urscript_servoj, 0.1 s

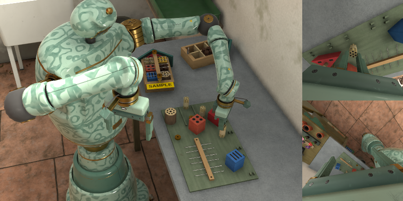R joints 148 41 -113 86 -103 135 -113, 441 -261 456, -1 0 -100, -96 -26 1, 110. L joints 106 43 -122 94 117 -77 80, 501 263 73, 0 0 -100, 18 -98 0, 24. Torso joints 347. Base. Camera 953 -845 1262, -44 60 -67, 81 58 -2
servoj([2.5897, 0.7222, -1.9693, 1.5073, -1.8036, 2.3562, -1.9757]) # right
rq_move(0) # right
servoj([1.8528, 0.7535, -2.1237, 1.6484, 2.0454, -1.3368, 1.3977]) # left
rq_move(199) # left
set_torso([0.347])
set_base([0.000, 0.000, 0.0000])

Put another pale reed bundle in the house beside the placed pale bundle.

servoj([2.5902, 0.7228, -1.9692, 1.5083, -1.8037, 2.3563, -1.9754]) # right
servoj([1.8733, 0.7582, -2.1206, 1.6566, 2.0650, -1.3573, 1.4028]) # left
rq_move(209) # left
set_base([0.000, 0.000, -0.0003])
